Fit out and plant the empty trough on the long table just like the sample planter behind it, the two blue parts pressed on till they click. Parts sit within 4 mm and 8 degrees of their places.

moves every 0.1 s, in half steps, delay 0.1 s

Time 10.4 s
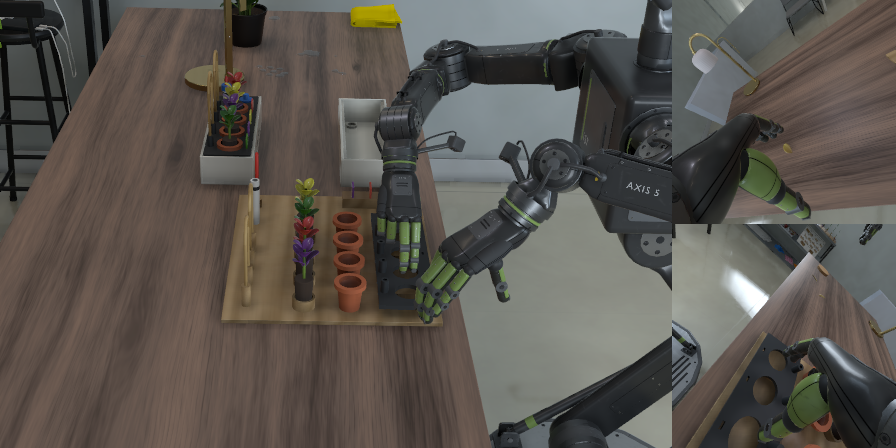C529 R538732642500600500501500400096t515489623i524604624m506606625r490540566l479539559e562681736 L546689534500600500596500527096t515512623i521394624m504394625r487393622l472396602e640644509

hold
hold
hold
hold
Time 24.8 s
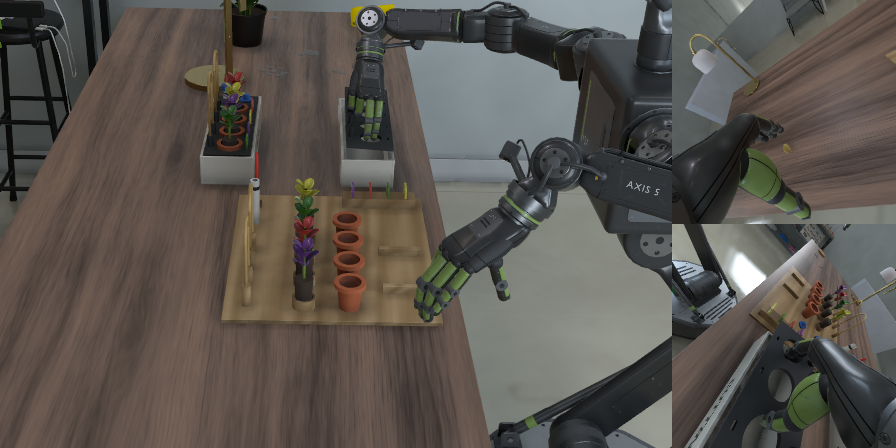C529 R525728768492600501500501400079t516502625i523596625m507596625r490543556l478542551e594672766 L546688534500600500596500527096t515512623i521394624m504394625r487393622l472396602e640645509

R497508514503500501500
hold
hold
hold
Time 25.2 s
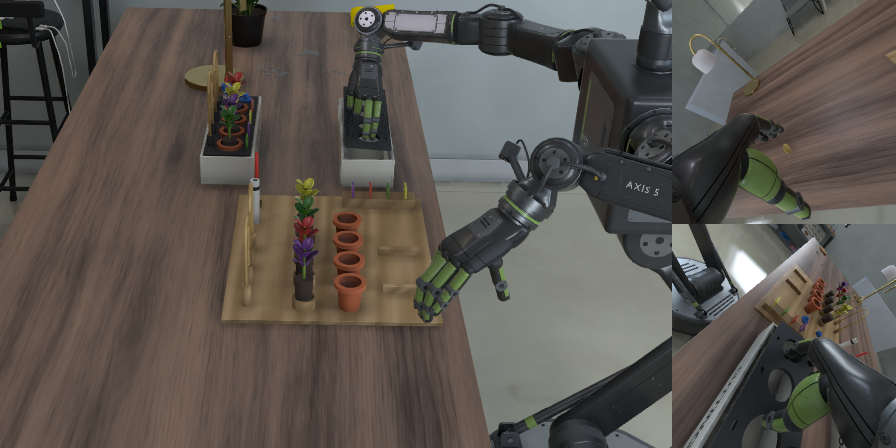C529 R524729770492600502500502400079t516502625i523596625m507596625r490543556l478542551e592672766 L546688534500600500596500527096t515512623i521394624m504394625r487393622l472396602e640645509

Ri501477501m497482499
hold
R500496500501500502500
hold
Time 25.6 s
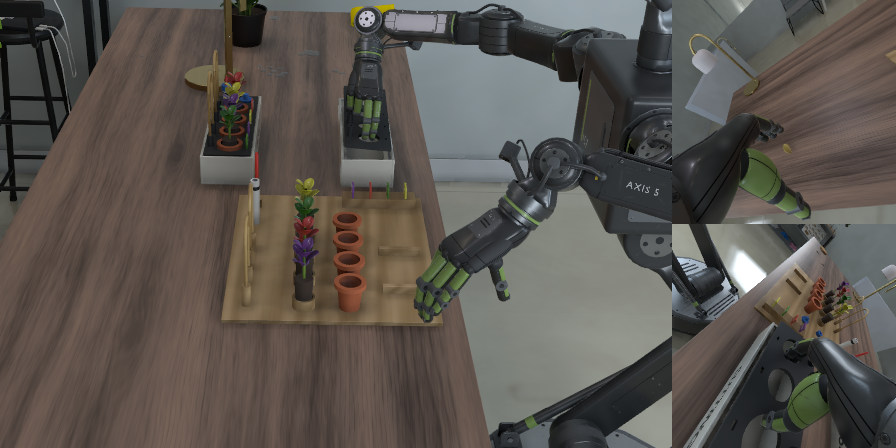C529 R524729770491600502500502400079t516502625i523596625m507596625r490543556l478542551e592672766 L546688534500600500596500527096t515512623i521394624m504394625r487393622l472396602e640645509

hold
hold
hold
R502498496
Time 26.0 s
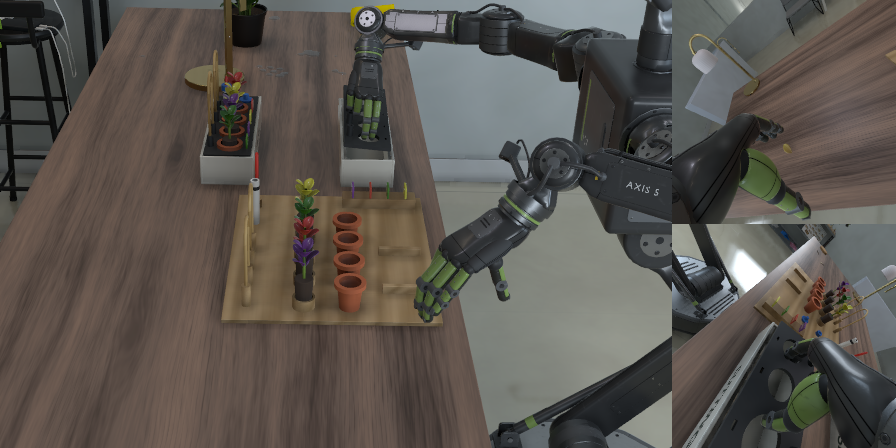C529 R524729770491600502500502400079t516502625i523596625m507596625r490543556l478542551e592672766 L546688534500600500596500527096t515512623i521394624m504394625r487393622l472396602e640645509

hold
R501496497
hold
hold
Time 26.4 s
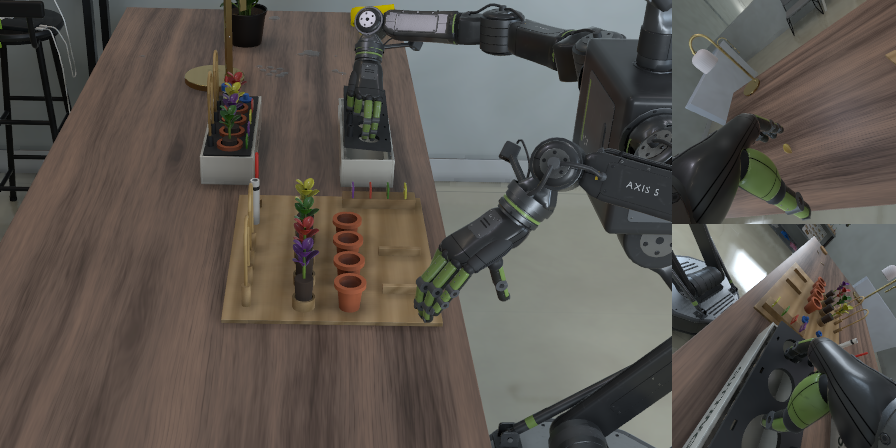C529 R524729769491600502500502400079t516502625i523596625m507596625r490543556l478542551e593672766 L546688534500600500596500527096t515512623i521394624m504394625r487393622l472396602e640645509

hold
R502500499
R500502500
R500504500
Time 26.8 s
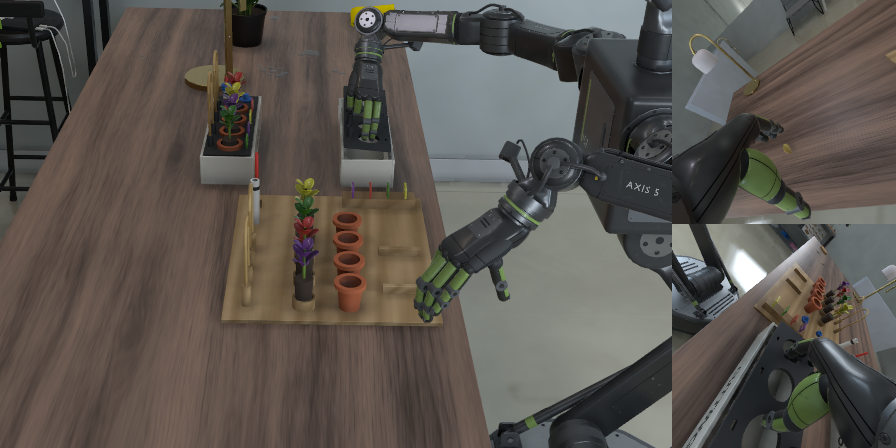C529 R524730770491600502500502400079t516502625i523596625m507596625r490543556l478542551e592672766 L546688534500600500596500527096t515512623i521394624m504394625r487393622l472396602e640645509

R498506501503498501500t501538495i502477500
R498508501
R498508501
R498508501503500501500
